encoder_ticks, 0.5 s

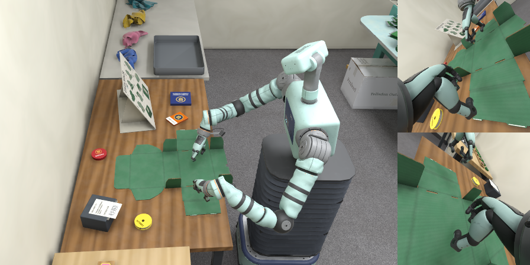R joints 53 20 -37 97 71 -93 32, 506 22 73, 0 0 -100, 59 81 -1, 29, tips 13 11 91, 13 68 91, 5 37 62. L joints 25 36 5 107 96 -100 1, 497 258 89, 9 -12 -99, -63 76 -14, 29, tips 13 -11 91, 13 -68 91, 6 -36 63. Torso joints 227. Base. Camera 563 1271 1292, -3 -76 -65, -100 1 4
2647,2270,1630,3146,2856,991,2409,29,13,11,91,13,68,91,5,37,62,2335,2461,2100,3267,3141,909,2065,29,13,-11,91,13,-68,91,6,-36,63,227,0,0,2048

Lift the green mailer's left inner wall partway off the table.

2647,2271,1630,3147,2856,990,2409,29,13,11,91,13,68,91,5,37,63,2308,2444,2129,3149,3197,901,1855,29,13,-11,91,13,-68,91,6,-36,63,226,0,0,2048
